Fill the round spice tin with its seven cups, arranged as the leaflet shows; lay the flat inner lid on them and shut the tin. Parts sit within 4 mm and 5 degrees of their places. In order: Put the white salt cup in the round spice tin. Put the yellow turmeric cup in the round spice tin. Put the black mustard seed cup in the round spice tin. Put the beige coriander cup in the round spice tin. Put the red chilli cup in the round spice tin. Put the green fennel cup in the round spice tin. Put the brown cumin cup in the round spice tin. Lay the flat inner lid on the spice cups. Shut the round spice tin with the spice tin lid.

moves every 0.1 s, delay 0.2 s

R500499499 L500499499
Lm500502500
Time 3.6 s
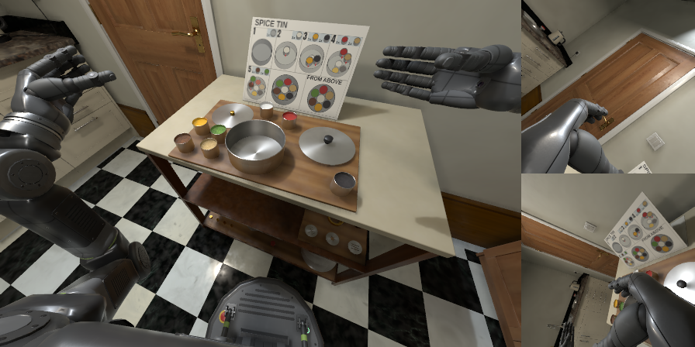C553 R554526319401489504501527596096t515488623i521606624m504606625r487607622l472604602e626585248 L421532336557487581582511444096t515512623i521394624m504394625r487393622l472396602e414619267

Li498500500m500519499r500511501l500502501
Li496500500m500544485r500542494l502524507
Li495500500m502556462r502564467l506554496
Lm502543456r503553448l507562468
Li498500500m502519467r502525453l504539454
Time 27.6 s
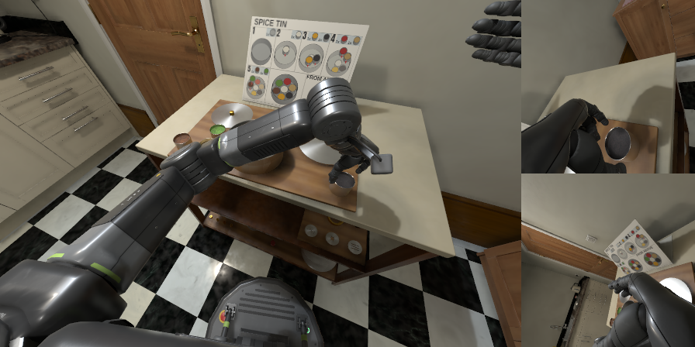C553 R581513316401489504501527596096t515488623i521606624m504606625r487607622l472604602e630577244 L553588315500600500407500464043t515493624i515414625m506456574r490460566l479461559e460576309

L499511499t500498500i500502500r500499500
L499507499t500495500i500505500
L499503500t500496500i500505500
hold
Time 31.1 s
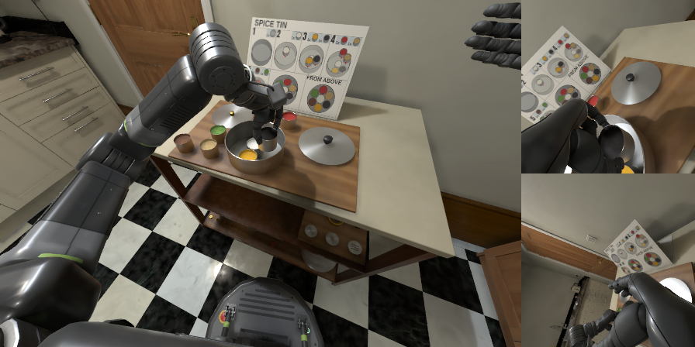C553 R581513316401489504501527596096t515488623i521606624m504606625r487607622l472604602e630577244 L504578339500600500435500424031t515485625i515423625m506455563r490458556l478458551e421570308

L499528499
L499526499
L499522499
L499516499
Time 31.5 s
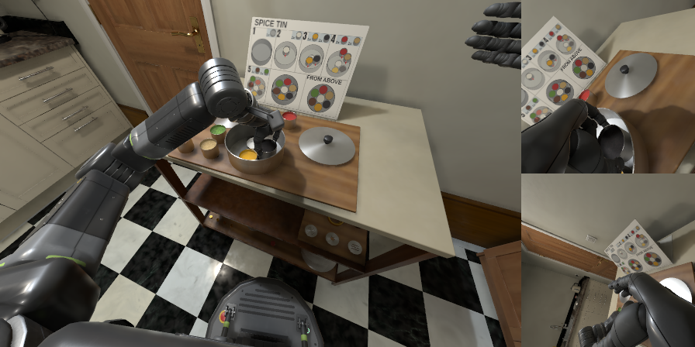C553 R581513316401489504501528596096t515488623i521606624m504606625r487607622l472604602e630577244 L504587339500600500435500424031t515485625i515423625m506455563r490458556l478458551e419574307

L499508499
hold
hold
L499499499t500491499i501509499r500499500
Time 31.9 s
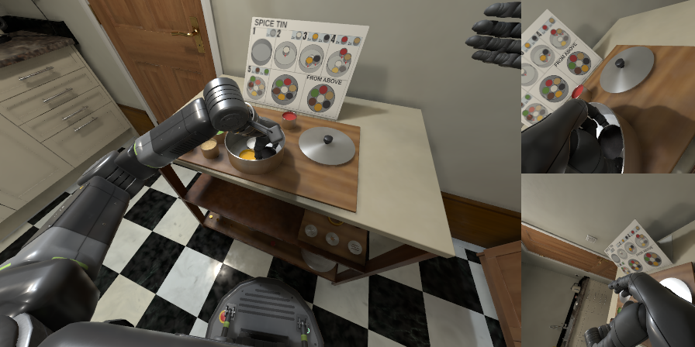C553 R581513316401489504501527596096t515488623i521606624m504606625r487607622l472604602e630577244 L504593339500600500435500424031t515485625i515423625m506455563r490458556l478458551e418578305

L499500499t500497500i500503500
Lt500501500i500499500r500501500
Lt500501500i500499500r500501500
Lt500502500i500498500
Lt500502500i500498500
Lt500503500i500497500
L499493500m500500501r500500501l500500501
L499482499t500501500m500501505r500501502l500502504
L499468499m500502507r500501506l500501503
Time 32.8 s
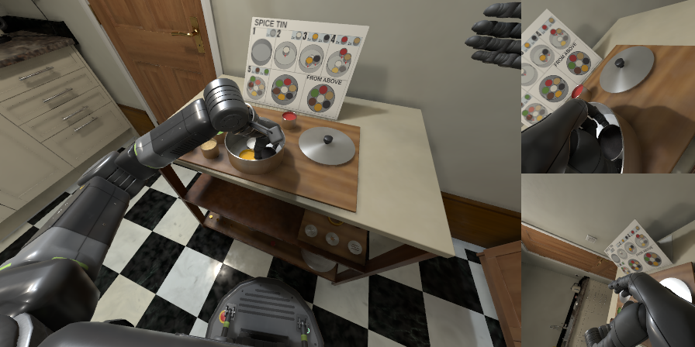C553 R581513316401489504501528596096t515488623i521606624m504606625r487607622l472604602e630577244 L504593339500600500435500424037t515489625i514419626m506455563r490458556l478458551e418578305

L498458499t500499500m500501508r500501505l500501504
L493460501501503500500t500503500i500496500m500500506
L486471502502509500500m500499504r500500502l501502504
L479485504503514500500r500500502
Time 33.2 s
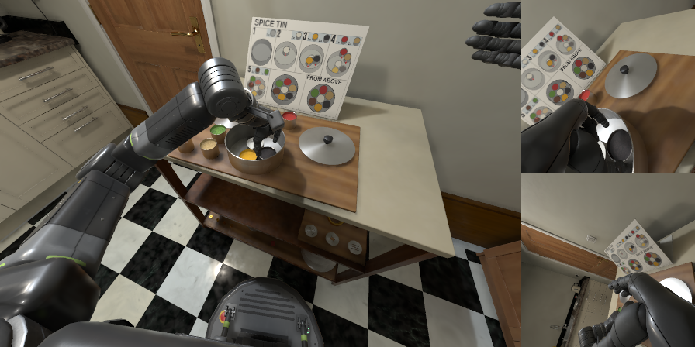C553 R581513316401489504501527596096t515488623i521606624m504606625r487607622l472604602e630577244 L504583339500600501435500424037t515489625i514418625m506457570r490459561l478459554e420573307

L474494505505518501500r500500502l501501503
L472500505505519501500m500500501r500500502
L472501505505519501500r500500502
L471502505505519500500r500500502l500500501
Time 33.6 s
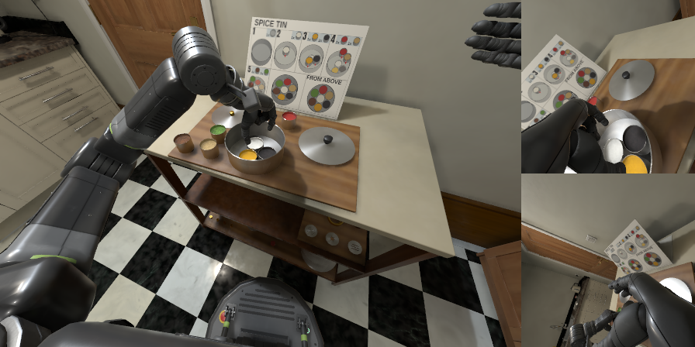C553 R581513316401489504501528596096t515488623i521606624m504606625r487607622l472604602e630577244 L496576341499600506421503439042t515492625i514414625m506456574r490460564l479461559e412570305

L471501505506520501500
L471502505505520501500
L471501505505519501500
L470502505505519501500
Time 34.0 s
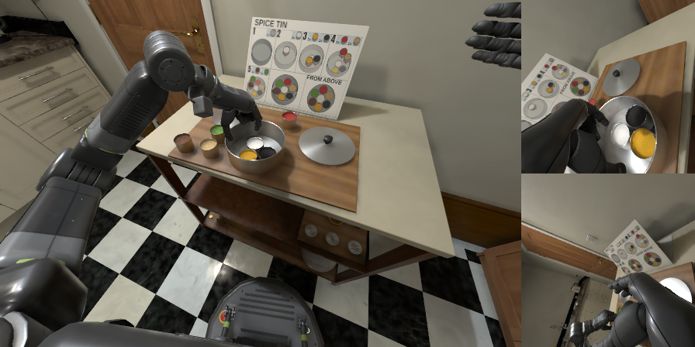C553 R581513316401489504501527596096t515488623i521606624m504606625r487607622l472604602e630577244 L485577343501599513408506462043t515493625i514414625m506456574r490460566l479461560e403572299

L471502505506519501500
L471502505505519501500
L471502505505520501500
L472502505505520501500
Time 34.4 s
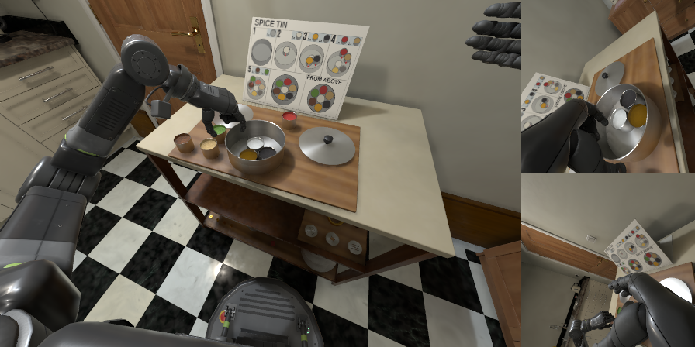C553 R581513316401489504501528596096t515488623i521606624m504606625r487607622l472604602e630577244 L474578345504598520401506487043t515493625i514414625m506456574r490460566l479461560e397573295

L473503505506519501500
L475506505506519501500
L478510504505520501500
L484515502505519501500
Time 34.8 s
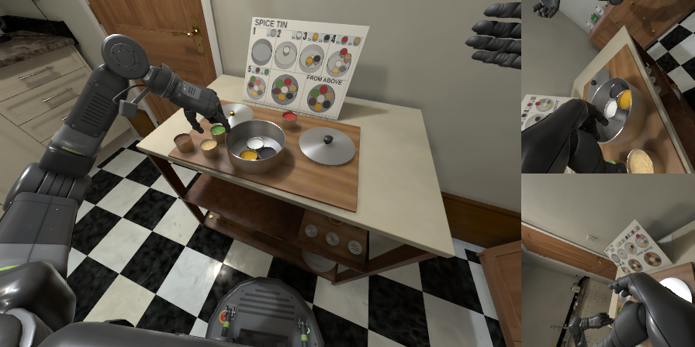C553 R581513316401489504501528596096t515488623i521606624m504606625r487607622l472604602e630577244 L465579348508597524401505511043t515493625i514414625m506456574r490460566l479461560e395573293

L490519501505518502500
L494519500504515502500
L497515500503511501500
L498508499502507500500
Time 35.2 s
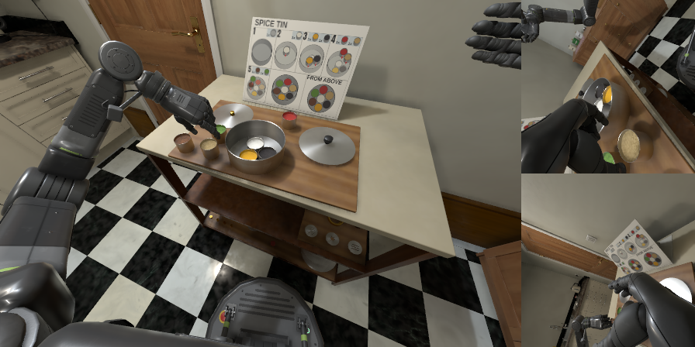C553 R581513316401489504501528596096t515488623i521606624m504606625r487607622l472604602e630577244 L458584349513595529407502536043t515493625i514414625m506456574r490460566l479461560e394575291

L499503499
hold
hold
L499505499e497499498
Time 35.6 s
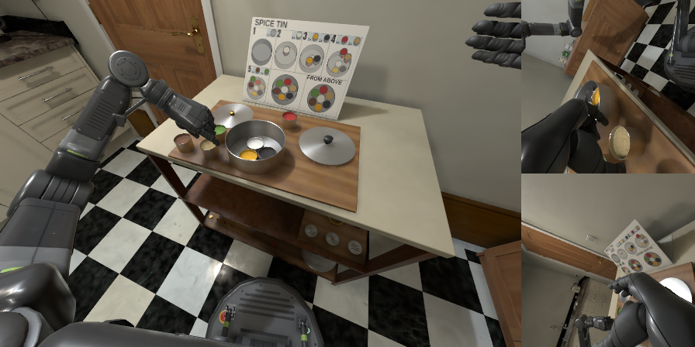C553 R581513316401489504501527596096t515488623i521606624m504606625r487607622l472604602e630577244 L457589349516594530412500547043t515493625i514414625m506456574r490460566l479461560e395577291

L499511499t500499500i500502500
L499514499t500498500i501503500
L499512499t500493500i501507500m500500497r500500498l500499498
L499507499t500497500i500503500m500501500r499500500l501500500
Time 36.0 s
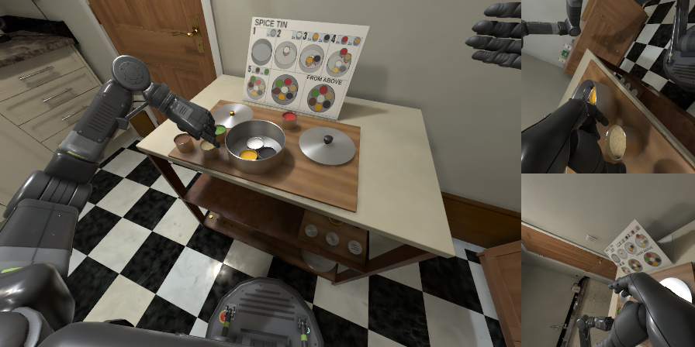C553 R581513316401489504501528596096t515488623i521606624m504606625r487607622l472604602e630577244 L457592349516594530412500547041t515492625i515416625m506456574r490460566l479461560e394577290

L500503499t500497500i500505500m500500501
L500500500t500497500i500505500m500500502r500500501l500500501
hold
Lt500497500i500501500
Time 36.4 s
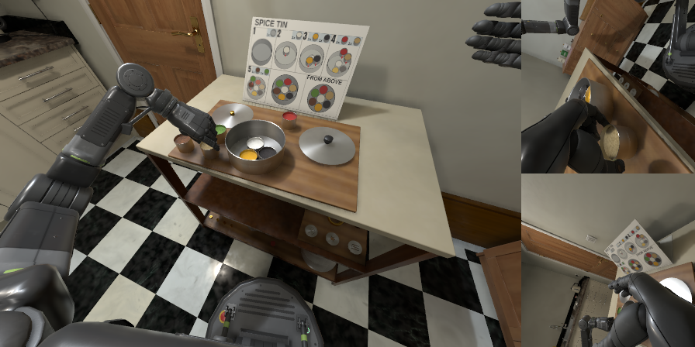C553 R581513316401489504501528596096t515488623i521606624m504606625r487607622l472604602e630577244 L457595349516594530412500547035t515488625i515420626m506457574r490460566l479461560e394578290

L499499499i500503500m500500499
Lt501494499i501508499m500500497r500500498l501500498
Lt501489499i501513498r500500497
Lm500500497l501500497
L499493499t500488498i501513498m500500497r500500497
L499483499m500500497r500500497l501500498
L500468499m500500497l501500498
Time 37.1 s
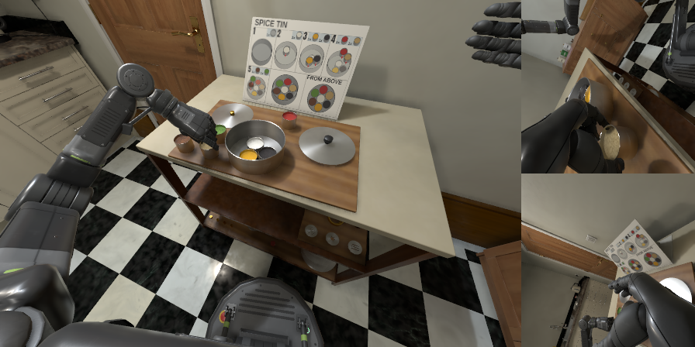C553 R581513316401489504501528596096t515488623i521606624m504606625r487607622l472604602e630577244 L457595349516594530412500547032t515486625i515424625m506456571r490460563l479461557e394578290

L500455499m500500497r500500497l500500498
L505451499500502500500
L514454499500505500500t501488499m500500497r500499497l500500498
L528470500500510500500
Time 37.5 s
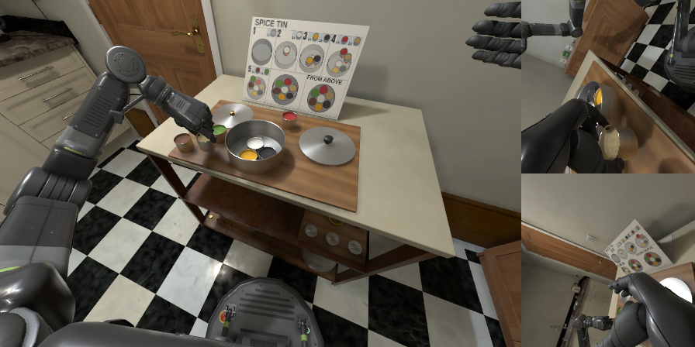C553 R581513316401489504501527596096t515488623i521606624m504606625r487607622l472604602e630577244 L457582349516594530412500547031t515486624i515424625m506456567r490460560l479461555e396572294

L541486501500515500500m500500497r500499498l500499498
L550498501500518500500
L553502501500518500500
L553502501501519500500m500499499r499499499l500499499e542486520
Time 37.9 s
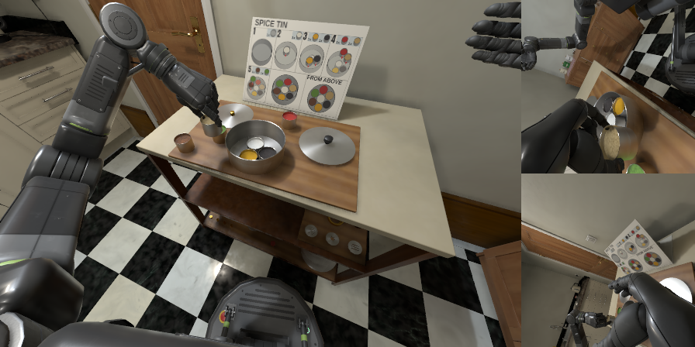C553 R581513316401489504501528596096t515488623i521606624m504606625r487607622l472604602e630577244 L470572350520594527420500560031t515486624i515424625m506456564r490459557l479460553e409568304

L553502501501519500500e542481518
L551501501501519500500e545481516
L551502501500518500500e552485513
L543502501500516500500
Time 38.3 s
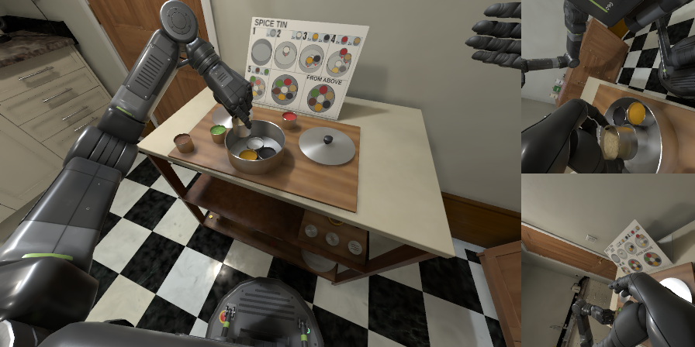C553 R581513316401489504501527596096t515488623i521606624m504606625r487607622l472604602e630577244 L491573351526594521438500578032t515486624i515424625m506455563r490458556l478459552e426562311

L532501500500512499500
L518500499501507499500e520490503
L507499499
hold
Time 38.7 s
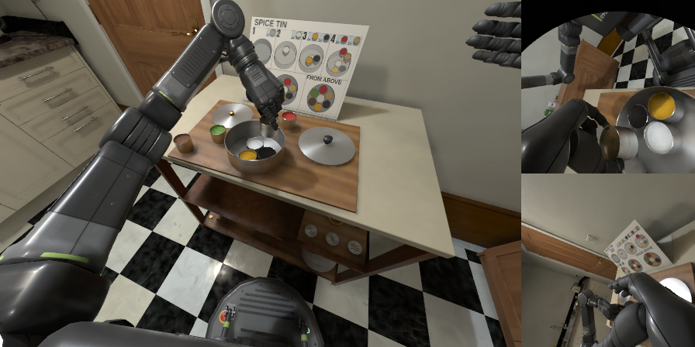C553 R581513316401489504501528596096t515488623i521606624m504606625r487607622l472604602e630577244 L506574351530594515454500589032t515486624i515424625m506455563r490458556l478459551e439558314

hold
hold
L499508499e498501501
L499517499e495504500
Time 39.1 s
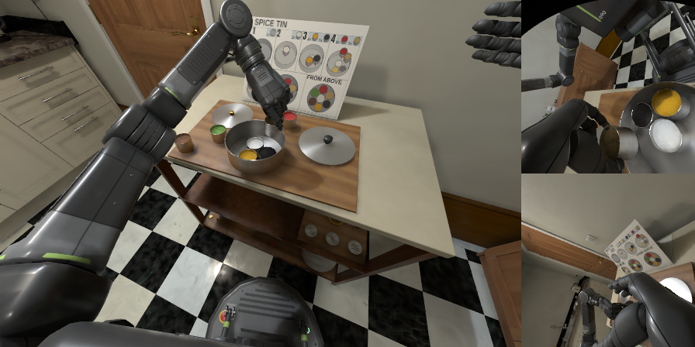C553 R581513316401489504501527596096t515488623i521606624m504606625r487607622l472604602e630577244 L508574351530594515456500590032t515486624i515424625m506455563r490458556l478459551e441556314

L498526499e494509500
L498527500
L498528499
L499527499
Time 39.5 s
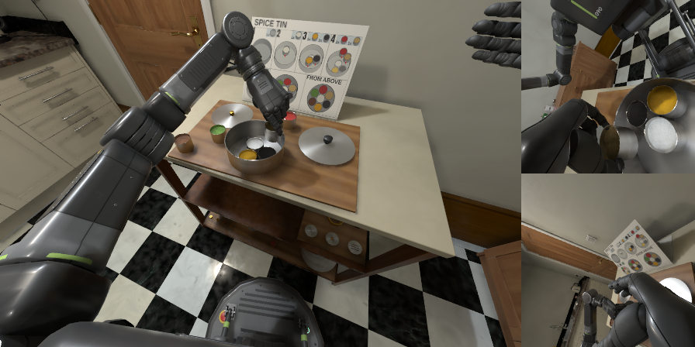C553 R581513316401489504501527596096t515488623i521606624m504606625r487607622l472604602e630577244 L508580351530594515456500590032t515486624i515424625m506455563r490458556l478459551e439558314

L499522499
L499516499t499488499r500499499l500499499
L499508499
hold
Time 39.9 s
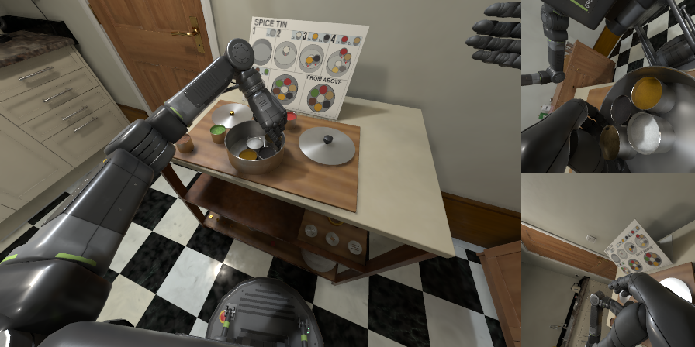C553 R581513316401489504501528596096t515488623i521606624m504606625r487607622l472604602e630577244 L508592351530594515456500590032t515486624i515424625m506455563r490458556l478459551e437565312

hold
hold
L499499499t501494499i501506499
L499500499t501500500i500501500
Lt500501500i500499500
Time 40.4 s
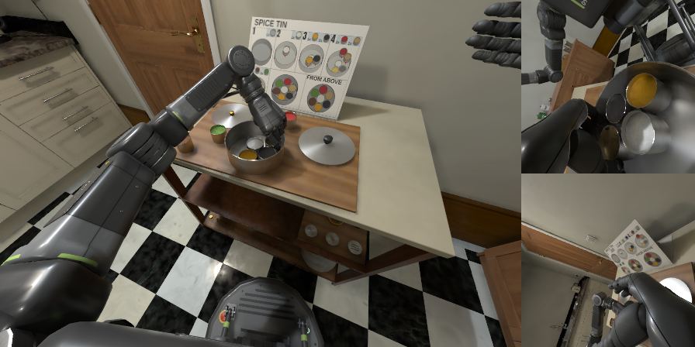C553 R581513316401489504501527596096t515488623i521606624m504606625r487607622l472604602e630577244 L508594351530594515456500590032t514486624i515424625m506455563r490457555l478458551e437566312

Lt500501500i500498500
Lt500502500i500498500
Lt500503500i500497500
hold
L499493499t500501500i500497500m500501504r500501502l500501501
L499481499t500499500m500500506r500502506l501503503
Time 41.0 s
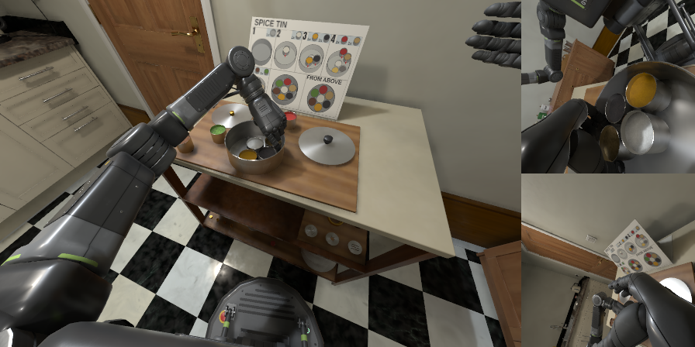C553 R581513316401489504501528596096t515488623i521606624m504606625r487607622l472604602e630577244 L508594351530594515456500590037t514490624i515420625m506455563r490457555l478458551e437566312

L499468499m500500507r500501505l501502506
L499459500t501498500m500500506r500502504l501501504
L501461503500497500500t501503500i500495500m500501505r500501505l500500502e508474504
L504472508500492500500m500501504r500501505l500500502
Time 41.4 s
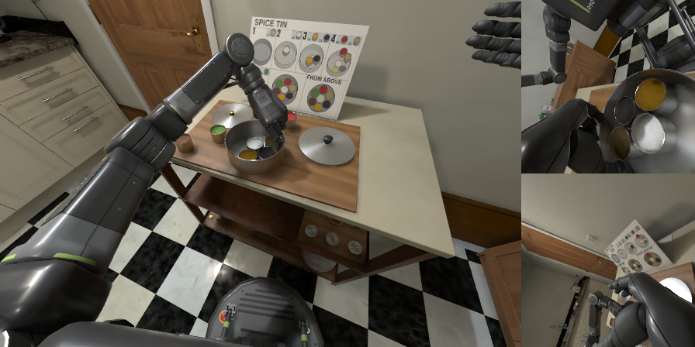C553 R581513316401489504501527596096t515488623i521606624m504606625r487607622l472604602e630577244 L508584351530594515456500590038t515490624i515418625m506456570r490459561l478460555e439561313

L507485515500486500500t500503500r500499503
L508496519501482499500i500499500r500500502
L510500521501480499500r500500501l500500502
L510503520501480499500
